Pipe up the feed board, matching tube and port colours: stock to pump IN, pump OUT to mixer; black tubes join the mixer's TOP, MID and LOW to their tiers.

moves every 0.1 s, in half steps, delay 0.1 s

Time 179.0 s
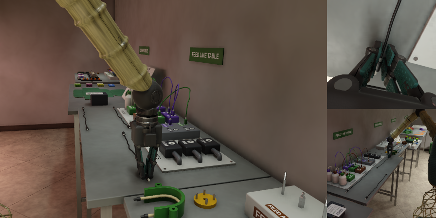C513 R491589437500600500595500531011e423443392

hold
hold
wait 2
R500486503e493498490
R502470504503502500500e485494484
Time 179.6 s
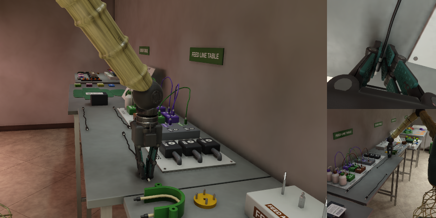C513 R491589437500600500595500531012e422443391

R508448513510508503500e476496468
R517432525518514506500e472508450
R525434530525518506500
R528446533530520507500
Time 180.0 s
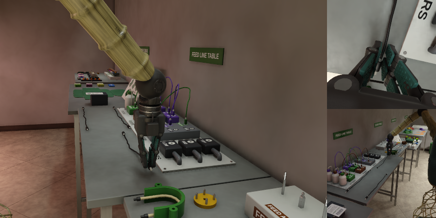C513 R494577441498600509597500523012e417444382

R530452534531522505500
R530454534531524505500
R529456536530524502500
R530462537532522501500
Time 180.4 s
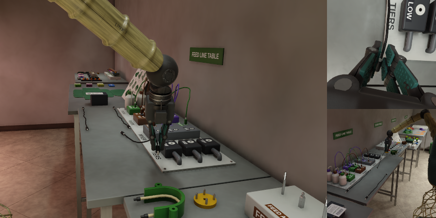C513 R501567448498595532600500506012e413453372

R530468537530522499500
R531476535531522498500
R533480539531522495500
R532486538531522495500
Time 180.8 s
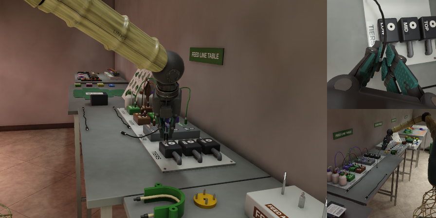C513 R508561456506585553599500489012e412463365

R533490539531524495500
R534494542530524492500
R535496547530522490500
R534498549530522490500
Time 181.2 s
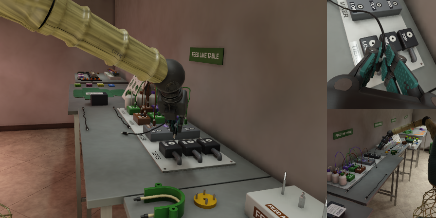C513 R516559464520570568596500472012e413475360

R534500552527520490500e514546501
R532500555524518490500e522530514
R531500557519514491500e526524519
R525504555513510492500e530522524
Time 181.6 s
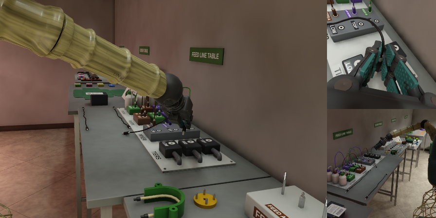C513 R524559475534554577591501459012e418481363

R520508554510506493500e530526524
R518512553510504493500e528532523
R515524541509504494500e524542518
R510538524506502495500e515552506
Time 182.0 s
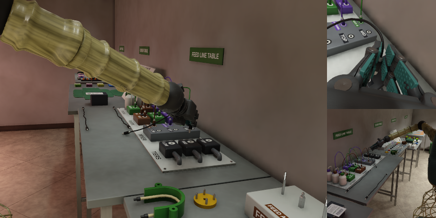C513 R529561486540546579589500455012e424486369

R503536510505500496500e509544501
R500524500e501530496
R501514496e500514497
hold
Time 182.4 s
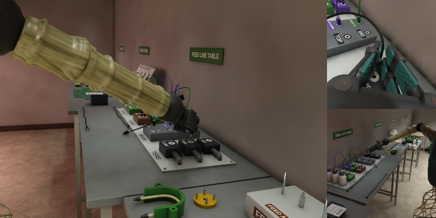C513 R530567489541543581589500455012e425492369

hold
hold
hold
hold
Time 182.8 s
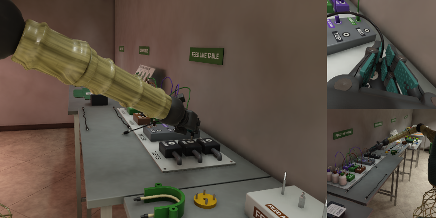C513 R531568488541543581589500455012e425492369

R495498506
R494498505
R495498504
hold
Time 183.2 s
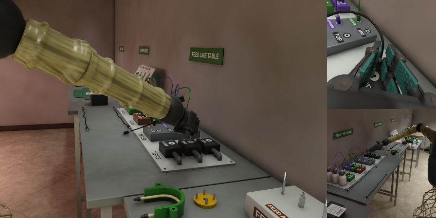C513 R530568489541543581589500455012e425492369

hold
R501500498
R501502498
R503508502
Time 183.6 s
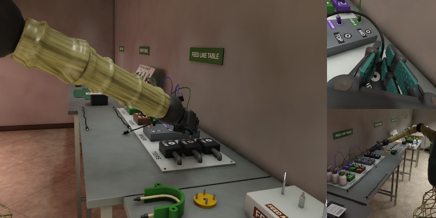C513 R530568489541543581589500455012e425492369

R504512505
R500512503
R497510498
R496508495
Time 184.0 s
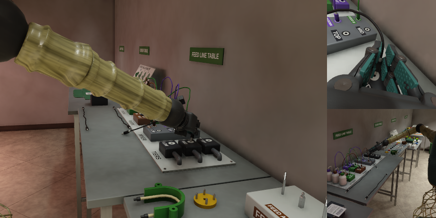C513 R531571489541543581589500455012e426494370

R496508495
R495506494496500502500
R493506490492500504500
R494504491492500504507
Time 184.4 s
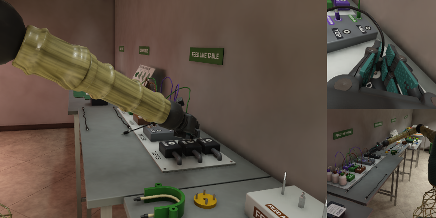C513 R530571488541544580589500455013e426493369

R494504491492502504500
R495506489492500504500
hold
R498508496
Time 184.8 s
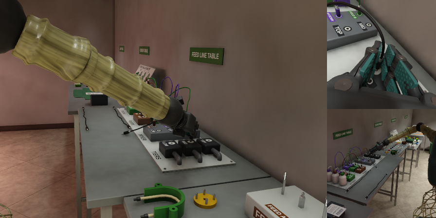C513 R529571487540548579589500455012e426489370

R500508500
hold
hold
R498506499499502502490
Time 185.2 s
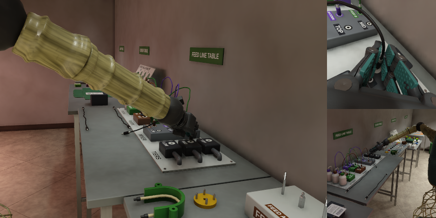C513 R529572486539548578589500455012e426489370

hold
R498506499497500500500
hold
R498510499
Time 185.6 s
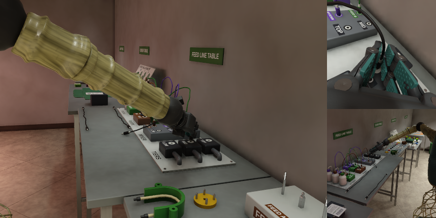C513 R529572486540548578589500454011e426488370

R498522499
R498534499498500503500
R498538499496500505500
R497544498
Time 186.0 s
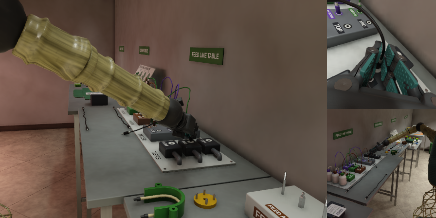C513 R529573486540548578589500454011e426490371

R497548498
R498544496495500506500
R500524497496500505500
R500504500
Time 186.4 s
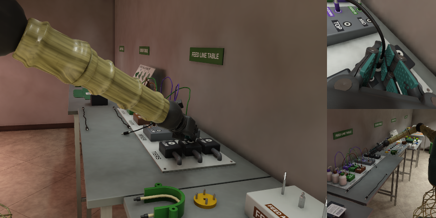C513 R529575487540548578589500454011e426491371

R502496501499500502500
R502492501
hold
R502492501500500497500
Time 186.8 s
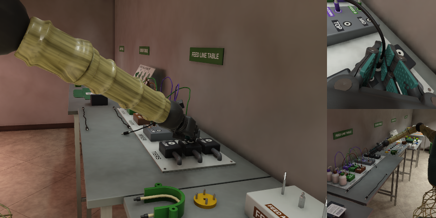C513 R529575487539549578589501455011e426490371

hold
R500492500
hold
hold
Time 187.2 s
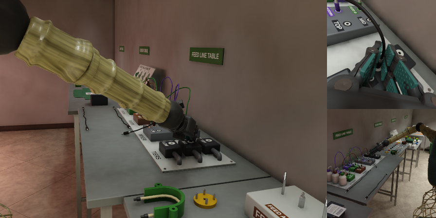C513 R529575487539549578589501455011e426490371

R497498500500500500500
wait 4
R499498502
hold
hold
R499498502500500500510
R499498502500500500509
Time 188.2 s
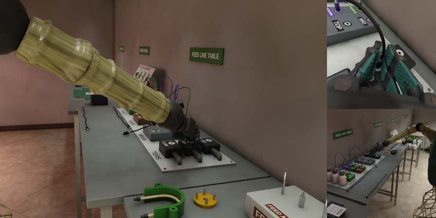C513 R529575487539548578589501455011e426490371

hold
hold
R498498499
R494490491
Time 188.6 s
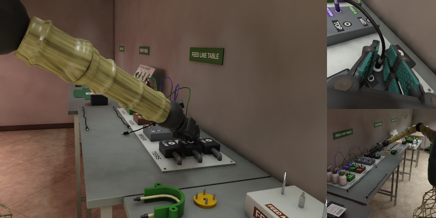C513 R529575486539548578589501455020e426490371

R490480480498500499500
R483472473
R479470468e467496464
R477472466500502500500e464500461
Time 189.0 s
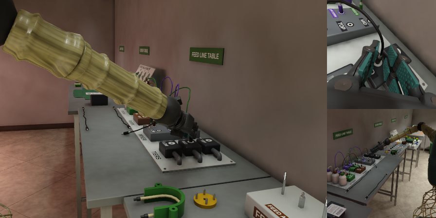C513 R526570481540549578589500454020e421488365

R479476468499502502500e466500465
R476480478496504502500e473490476
R478482486496506502500e479476485
R475482490496508502500e481468489
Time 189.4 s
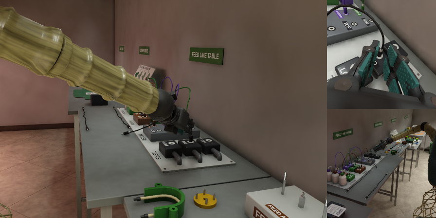C513 R522565475542550575587500451020e415486359

R475484490495508504500e485456497
R475484490493506503500e488446503
R474484488493506503500
R464482489491514506500
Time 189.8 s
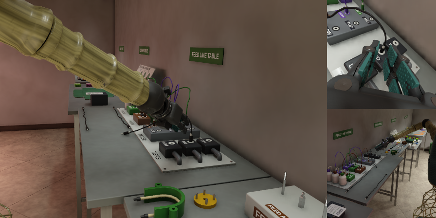C513 R517562471545554571584500446020e411474359

R449480488489522509500
R444480492486526509500
R449484502485526511500
R453488513486524512500
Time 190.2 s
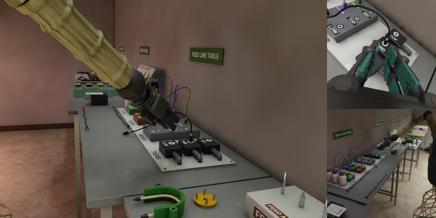C513 R506558468553563557573500432020e408444372

R458494524488524513500
R462498529487526515500e514396634
R467504535487526515500e516404652
R472508542489526515500
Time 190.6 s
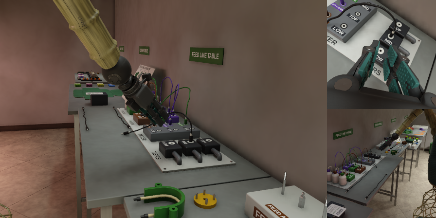C513 R497557475556573540559500419020e410420401

R477510542491526516500
R478512544491526516500
R476512554491526516500
R473508562493526517500
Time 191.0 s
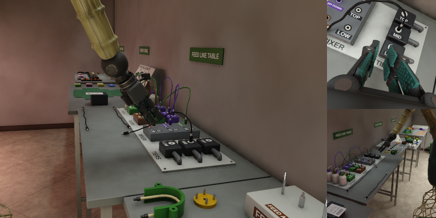C513 R493559486553581524541500409020e411408438

R473506562493526517500
R476508557493526517500
R477512555494526518500
R477512560497528518500
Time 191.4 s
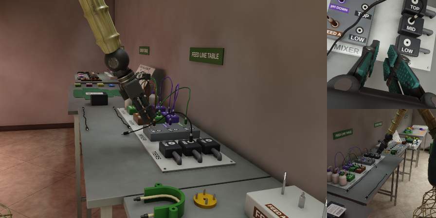C513 R487561499545589510522500402020e405404477

R473510562497528518500
R472510559497528518500e449526653
R474512560499528519500
R474512560500530520500
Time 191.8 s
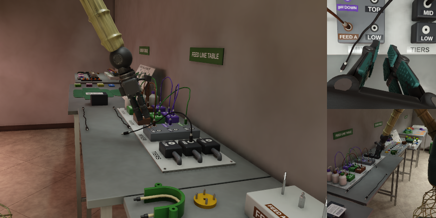C513 R481564513534594500500500400020e394410510

R470514562502530521500
R470520562503528520500
R472530559503528520500e489540556
R478540544504522515500e516530522
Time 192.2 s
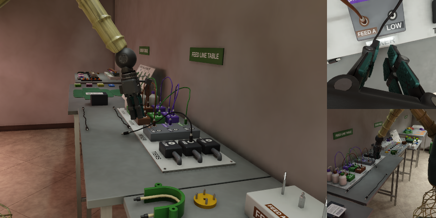C513 R475569526518598496478500403020e387419530

R488546523503512510500e534520497
R495540511502506504500e535516489
R498526503e521510491
R499512502e511506495
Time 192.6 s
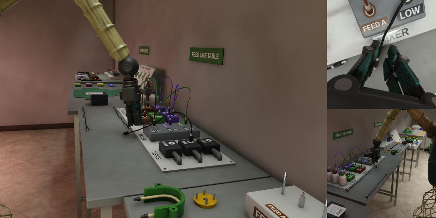C513 R473577530514599496471500404020e393423530

Re504502498
hold
hold
R498500499
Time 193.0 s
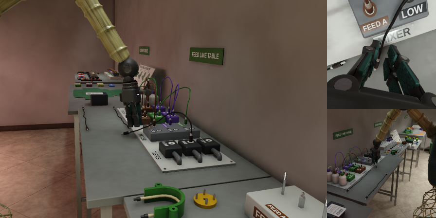C513 R473578530514599496471500404020e393423529

hold
hold
R502502497
R502502494
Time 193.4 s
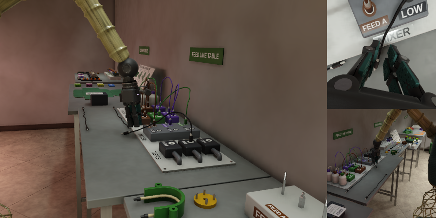C513 R473578530514599496471500404020e394423529

hold
hold
hold
Re506496492
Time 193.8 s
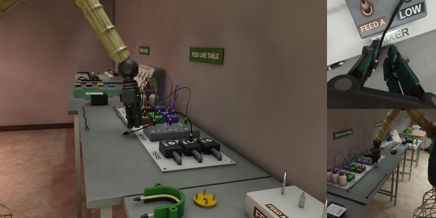C513 R473578529514599496471500404020e394423529

Re517490473
R500500500e525486459
Re526486457
Re526488457
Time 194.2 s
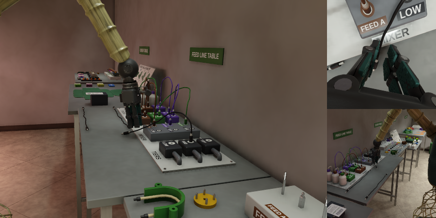C513 R473578529514599496471500404020e398421521

Re526490457
R499500502e525492459
Re524492460
Re524494460
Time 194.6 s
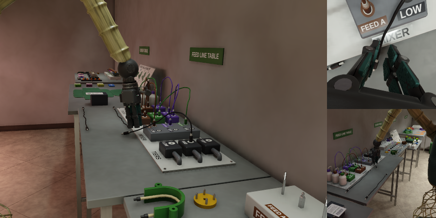C513 R473578529514599496471500404020e404419513

Re525494459
Re525496459
Re522498459
Re523500458
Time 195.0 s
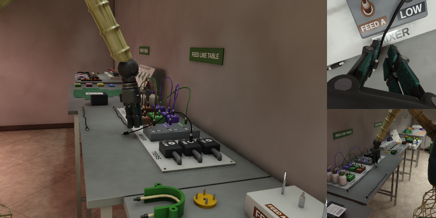C513 R473578529514599496471500404020e409418504

R493502503500500497500
R485506507497498490500e479498532
R475510511495498484500
R469516515492498477500
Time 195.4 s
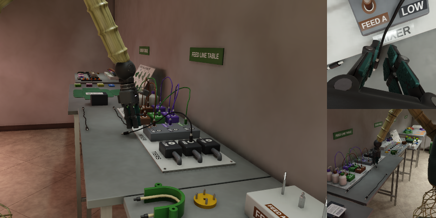C513 R471580530521598494472500404020e405418509

R475522511492498480500
R489522505495500489500e472522559
R504522498
R509520494
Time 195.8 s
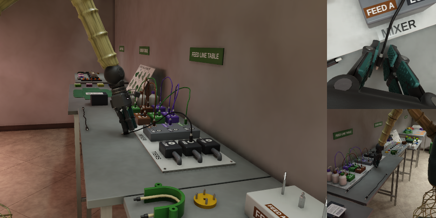C513 R468584532530595491473499404020e397422524

R506514499
R502506501
R500504500
hold
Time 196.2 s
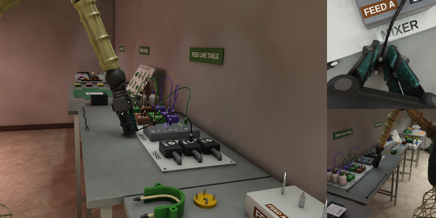C513 R468587531530595491473499404020e399424525

hold
R499498502501500498491
hold
hold
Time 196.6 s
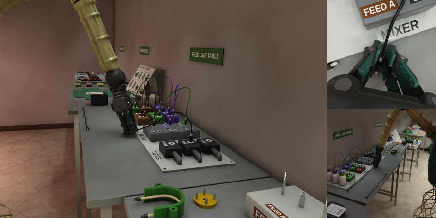C513 R468587532531595491473500404012e398424525

R500500500500500500497
hold
hold
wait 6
R500486500
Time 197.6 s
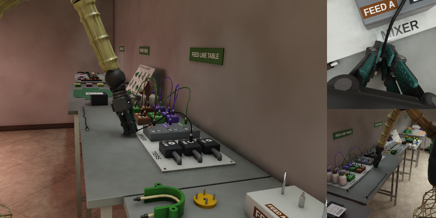C513 R468587532531595491473500404012e398424525

R504470498498498499500
R516448485497492493500
R529432470497488488500
R541430453497482480500
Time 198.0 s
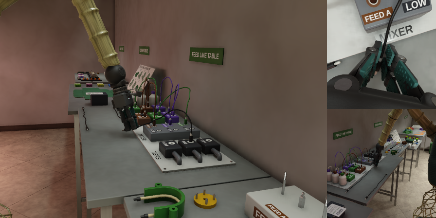C513 R471578529534593491477500403012e393417522

R553436444498476476500
R560444452496474475500
R567450462497474473500
R574460480498476472500
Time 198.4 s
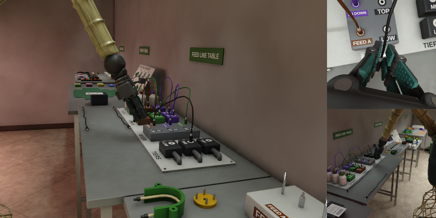C513 R483565519551586497494500400012e388414523

R579470493500476473500e495544555
R583484511501474471500e512552548
R590492526503474472500e535548523
R595496529506474472500e550548509
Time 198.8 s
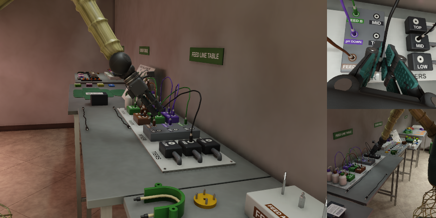C513 R501559518567574509514500401012e391423530

R595498532506474472500e561548497
R596500535507476473500e568546485
R596502535509476474500e569554483
R591514531510476473500e570566489
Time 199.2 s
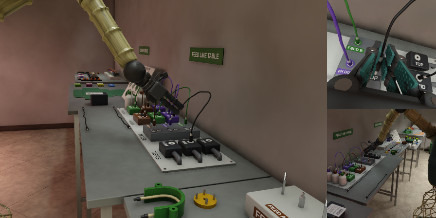C513 R522559526576559526533500405012e405433527

R580524529510478475500e567574492
R550536519508486481500e550568502
R523540509505494489500e533556509
R506530505
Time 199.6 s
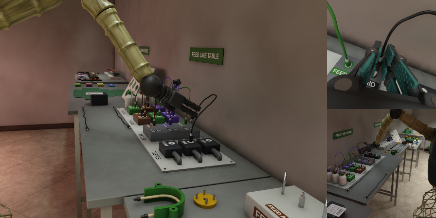C513 R536565530579546540545500411012e417446527

R500518503502500497500
hold
R500504500
hold
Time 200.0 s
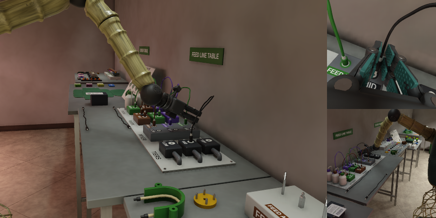C513 R537568531580544541545500411012e418449527

hold
R501502506
R503506510
R501510506
